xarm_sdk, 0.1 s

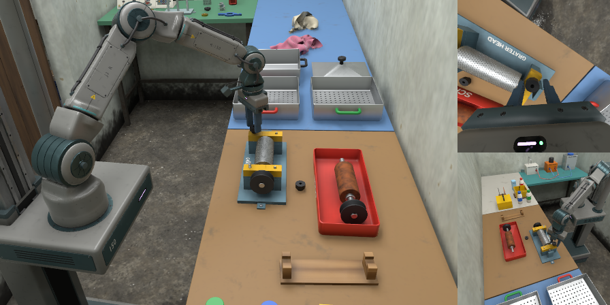R 448 438 961, 2 0 -100, -64 76 -1, 39. Camera 645 -730 1647, -20 81 -55, 98 20 -5
arm.set_servo_cartesian([448.1, 438.1, 961.0, -179.6, 0.8, -139.8])
arm.set_gripper_position(298)

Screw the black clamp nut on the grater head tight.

arm.set_servo_cartesian([449.2, 437.4, 960.8, -179.5, 0.8, -137.8])
